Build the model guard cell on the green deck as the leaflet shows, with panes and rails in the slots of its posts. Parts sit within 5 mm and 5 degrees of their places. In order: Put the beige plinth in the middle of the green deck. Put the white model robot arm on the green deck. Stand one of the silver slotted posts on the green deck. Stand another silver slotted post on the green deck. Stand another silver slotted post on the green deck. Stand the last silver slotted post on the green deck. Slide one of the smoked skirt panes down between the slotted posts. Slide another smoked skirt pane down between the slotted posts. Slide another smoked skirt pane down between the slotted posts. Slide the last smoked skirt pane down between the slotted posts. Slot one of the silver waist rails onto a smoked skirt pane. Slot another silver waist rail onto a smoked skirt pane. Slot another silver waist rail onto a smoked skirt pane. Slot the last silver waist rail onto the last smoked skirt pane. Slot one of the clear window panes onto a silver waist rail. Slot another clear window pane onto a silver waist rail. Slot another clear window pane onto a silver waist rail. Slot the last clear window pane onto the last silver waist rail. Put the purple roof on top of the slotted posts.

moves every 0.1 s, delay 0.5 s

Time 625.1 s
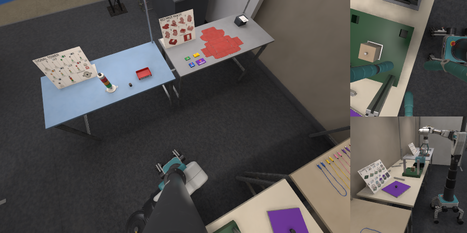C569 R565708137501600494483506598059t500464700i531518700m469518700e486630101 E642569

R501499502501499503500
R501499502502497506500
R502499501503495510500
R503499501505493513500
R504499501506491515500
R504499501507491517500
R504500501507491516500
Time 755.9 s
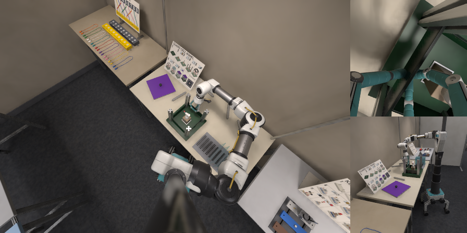C569 R543756361493599492428490432001t500490699i504503700m495503699e604664301 E524569

R499501500
hold
hold
hold
Rt500507498i491494496m508495496
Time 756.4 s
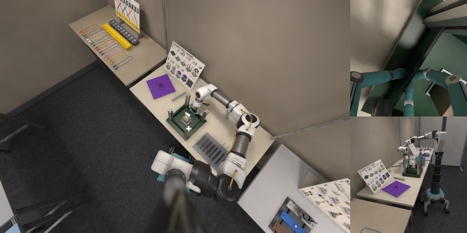C569 R543765361493599492428490432001t500490699i504503700m495503699e603669301 E524569

R498498499t500499500i500500501m500500501
R498495499i501500500m499500500
R498490499t500498500i501500500m499500500
R499482500t500499500i502501499m498501499
R499476500t500498499i502501499
R499475500t500492500i511506499m491505500
R499478499t500490500i511506500m490506500
R499485499t500494501
Rt500500501m496502500
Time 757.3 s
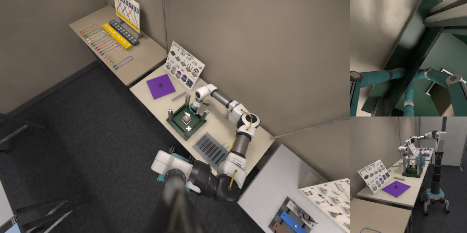C569 R543764360494599492428490432005t500487699i505504700m494504700e603668300 E524569

hold
Rt500501500
hold
hold
R498489500t500495500i505502500m495502500
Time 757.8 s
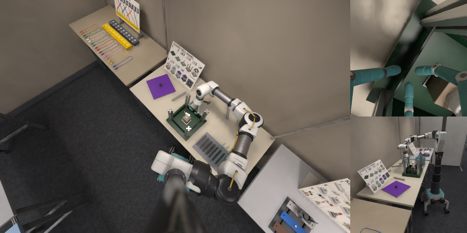C569 R543755361494599492428490432028t500479699i517511700m483510699e605664300 E524569

R498477500t500489500i510505500m491505500
R498461500t500485500i513507500m487507500
R499449499
R500439500e506467498
R502433501500501500500m498501500e505463499
R511434506500504499500
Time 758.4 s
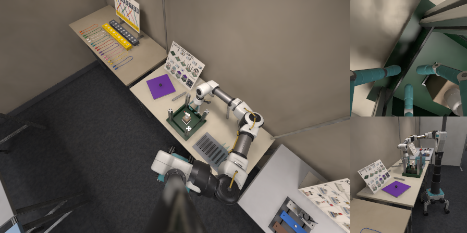C569 R543752361493599492428490432043t500472700i524514700m476514699e605663300 E524569

R520440511500508499500
R534459519500513498500
R545482525500516498500
R552506528500518497500
R554523528500519497500
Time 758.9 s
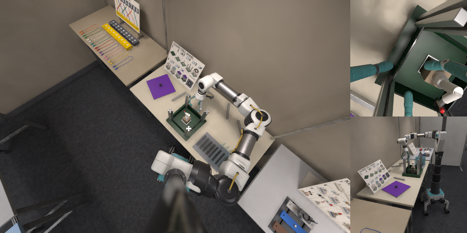C569 R545728362494600493426491433059t500464700i531518700m469518700e607650300 E524569

R554532525500519497500
R554536521501520497500
R555537517501520497500
R556538513502520497500
R556538509502519497500
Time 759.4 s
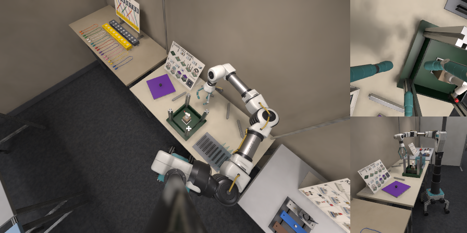C569 R564725372495600494413493451059t500464700i531518700m469518700e609646298 E524569

R556538505502519498500
R557537500501519498500
R558537495501519498500
R557537491501519497500
R557537487502519497500
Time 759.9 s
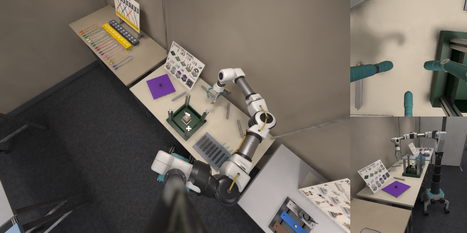C569 R584738378496600496404495474059t500464700i531518700m469518700e611654296 E524569

R556537485502519498500
R554537484502518498500
R549537485501516498500
R542535487501514498500
R530531490501510498500
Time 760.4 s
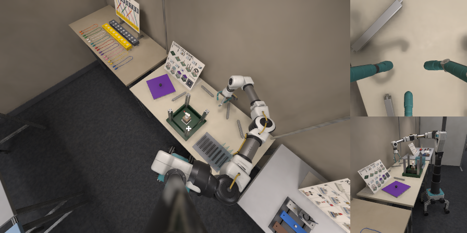C569 R609755377498600498400498503059t500464700i531518700m469518700e616662291 E524569

R518524494501507499500
R508515496
hold
hold
R499499499
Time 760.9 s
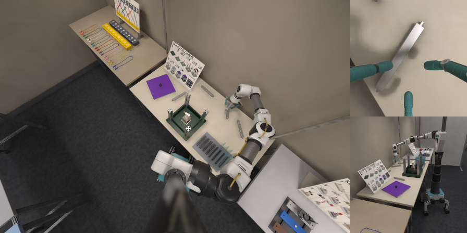C569 R626769372499600499402499522059t500464700i531518700m469518700e618670287 E524569

hold
hold
R498507501t500505500i495497500m504498500
R498515502
R498521501t500505500m504498500
R499520500t500505500i495497500m504498500
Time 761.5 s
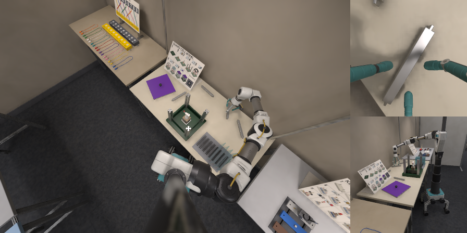C569 R629773372500600500403500525059t500464700i531518700m469518700e618672287 E524569

R499514499t500505500i495497500m504498500
Rt500505500i495497500m504498500
Rt500505500i495497500m504497500
R498499499t500505500i495497500m504497500
Rt500505500i495497500m504498500
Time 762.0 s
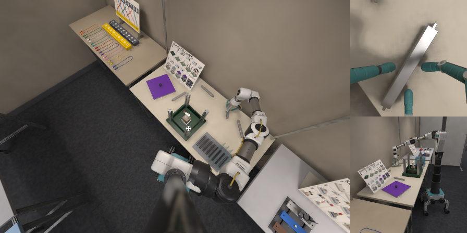C569 R629779372500600500403500525045t500471700i524514700m474515700e614676289 E524569

Rt500505500i495497500m504498500
Rt500505500i495497500m504498500
Rt500500499i500499500m504498500
R498498499500499500500t500500499m504497500
Rm504497500
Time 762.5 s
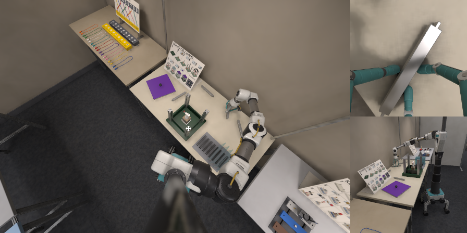C569 R629781372500600500403500525030t500479700i517510700m480511699e614677289 E524569

Rt500500501m505497500
Rt500504499i494496498m505497498
Rt500513496i483490494m514491494
Rt500521492i475485489m521486489
Rt500523491i478484489m521484489
Rt500525491i486484492m515483492
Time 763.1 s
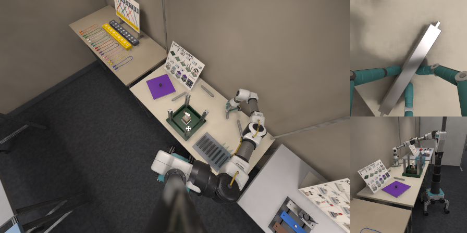C569 R629781372500600500403500524026t500478699i516510700m485509700e613677289 E524569

Rt500523492i489483493m513483493
Ri489482493m512482493
R499498499i490481493m512481492
R499497499i481485490m518485490
R499490499
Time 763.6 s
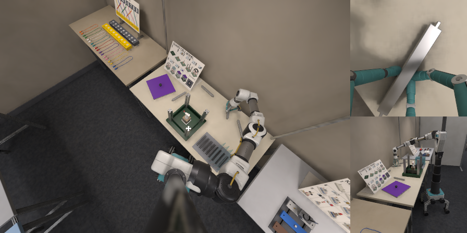C569 R629781372500600500403500524012t500480698i504507696m495507696e613677289 E524569

R498480499
R498465499
R499453498
R499440499
R499432499
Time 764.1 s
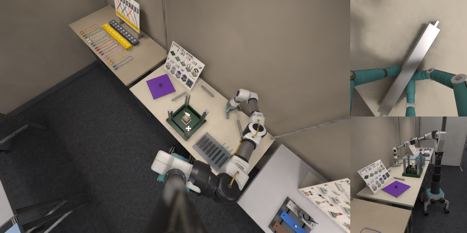C569 R629781372500600500403500524012t500480698i504507697m496507696e613677289 E524569

R498427499
R497425498
R492425497500499500500
R486426495500497500500
R476431491500494500500
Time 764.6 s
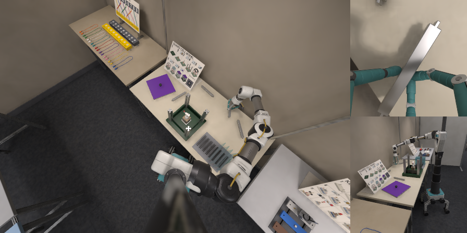C569 R629763372500600500403500524012t500480698i504507697m496507696e620667286 E524569

R466436487500492500500
R454446482500489500500e508469489
R446455479499488500500e506474490
R438467476499486500500
R434475475500485500500
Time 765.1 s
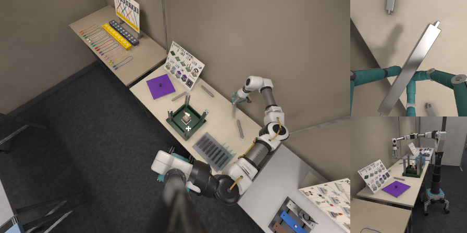C569 R627737372500600501403500522012t500480698i504507697m496507696e625652281 E524569

R432482474500484500500
R431485473500483500500
R430487473499483500500
R430488473500483500500
R430488474500484500500
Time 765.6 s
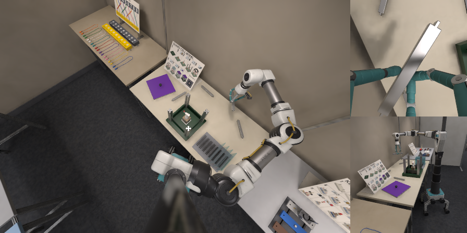C569 R608718365500600501400500507012t500480698i504507697m496507696e628642277 E524569

R430488474500484500500
R430488473500484500500
R430488473500483500500e483491519
R430488473500483500500e480489521
R430487473500483500500
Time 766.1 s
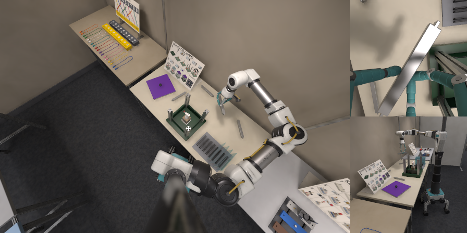C569 R581713354501600502401501484012t500480698i504507697m496507696e627639279 E524569

R430488473499484500500
R430488474499484500500
R430489474500484500500
R430490473500483500500
R430494473500483500500
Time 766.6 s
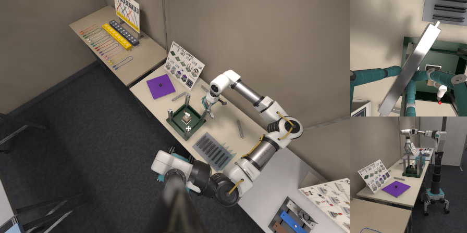C569 R554709344501600502408502462012t500480698i504507697m496507696e619635287 E524569

R432500473500484500500
R439510477500486500500
R449520481500488500500
R467525487
R483525492
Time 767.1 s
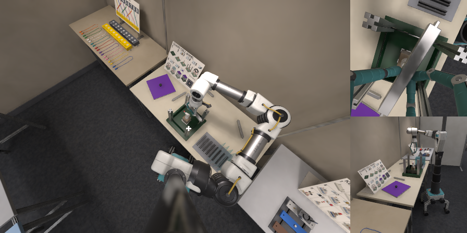C569 R527705334501600502419502442012t500480698i504507697m496507696e605631299 E524569

R494517496
R498509498
hold
hold
hold
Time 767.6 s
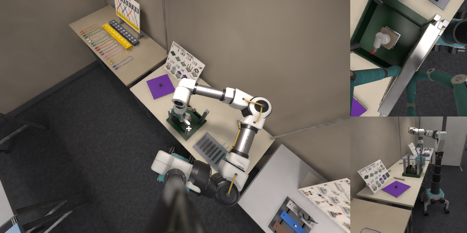C569 R507711326502600502429503429012t500480698i504507697m496507696e593633307 E524569

R498501500499501500500
R498503501499502499500
R498505501498503498500
R499505501498503498500
R499504500498503498500
R499503500499502499500
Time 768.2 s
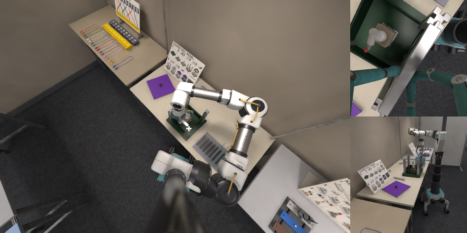C569 R506714325501600502430502429012t500480698i504507697m496507696e592635308 E524569

R499504499
R498506499
R498507499
R498507500
hold
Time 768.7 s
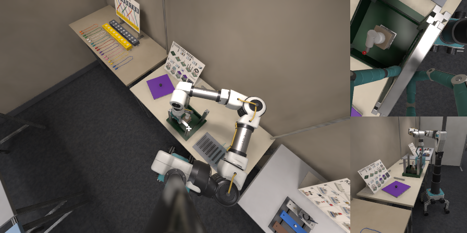C569 R507716326503600500427502432012t500480698i504507697m496507696e591636309 E524569

hold
hold
hold
R499510499
R499523499500500499500
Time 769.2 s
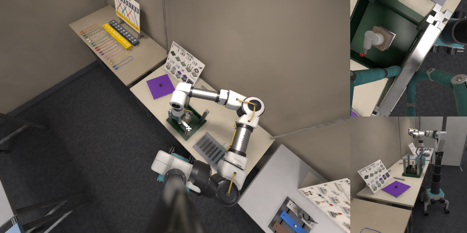C569 R506719326503600500427502432012t500480698i504507697m496507696e591638309 E524569

R499541499
R498554499
R498563500500500499500e493531505
R498566499
R499560499
R499551499
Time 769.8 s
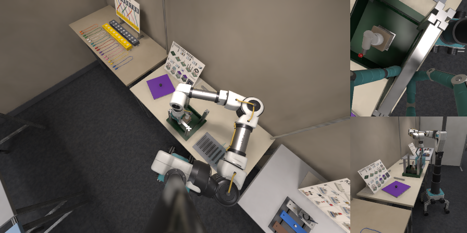C569 R507725326504600499427502432012t500480698i504507697m496507696e590641310 E524569

R499538499
R499527499
R499515499
hold
hold
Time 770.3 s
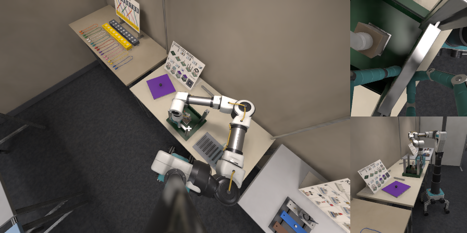C569 R507749326504600499427503432012t500480698i504507697m496507696e587653311 E524569

hold
hold
Rt500512497i491492496m509492496
R498498500t500501500i500500501m500500501
R498495500t500499500i501500500m499500500
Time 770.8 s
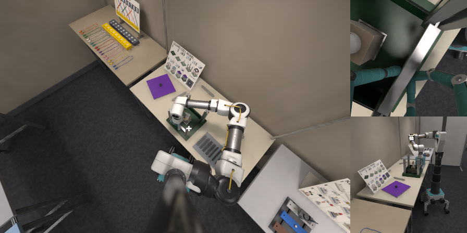C569 R507756326504600499427503432012t500480698i504507697m496507696e587657311 E524569

R498492500t500499500i501500500m499501500
R499487500t500498499i501500499m498500499
R499483499t500498499i502501499m498501499
R499482499t500491500i515506501m485506501
R499484499i517506502m485505502
R499489499t500495501i514504502m487504502
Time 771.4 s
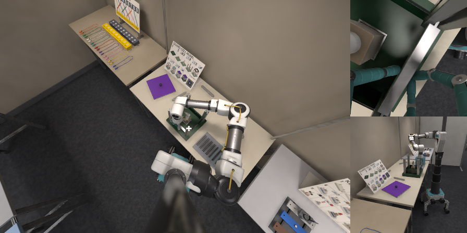C569 R507755326504600499427503432016t500478699i506509697m494509697e587656311 E524569

Rt500501500m494501501
R498497499t500503501m497500501
hold
Ri501500500
hold
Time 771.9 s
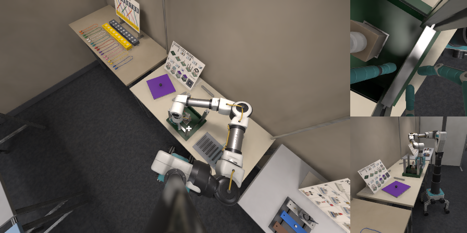C569 R507749326504600500427503432042t500469699i522514699m479514698e588653311 E524569

R499494499t500495499i506503500m495503500
R499484499t500492499i507504500m493504500
R499469500t500493500
R499454500
R500442500
R502434499
